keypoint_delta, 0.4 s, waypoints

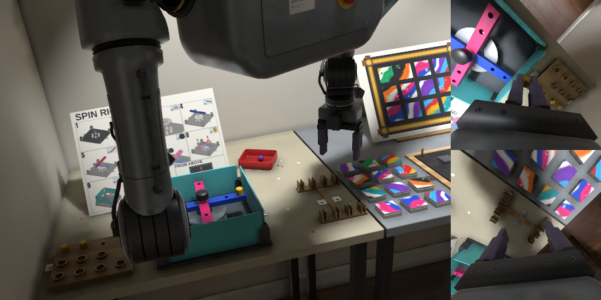R 238 511 1014, 0 100 0, 83 0 -55, 76. L -235 525 870, -1 100 0, -75 -1 -66, 16. Base. Camera 645, -5 42 90, 99 11 0

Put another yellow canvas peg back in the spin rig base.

R500500500500500500500500500 L598501486512500516493499486
